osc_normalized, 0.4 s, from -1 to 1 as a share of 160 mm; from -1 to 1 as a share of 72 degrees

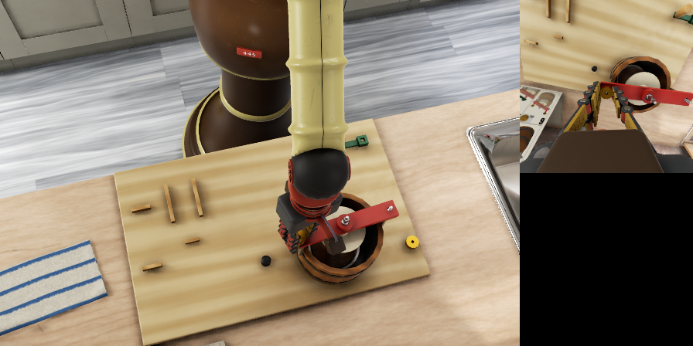R 681 180 1121, 0 0 -100, -63 77 0, 24. Base. Camera 1034 135 2141, -41 -4 -91, -18 98 4

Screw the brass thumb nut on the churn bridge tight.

[0.000, 0.000, 0.002, 0.002, -0.001, 0.244, 0.39, 0.000, 0.000, 0.000]
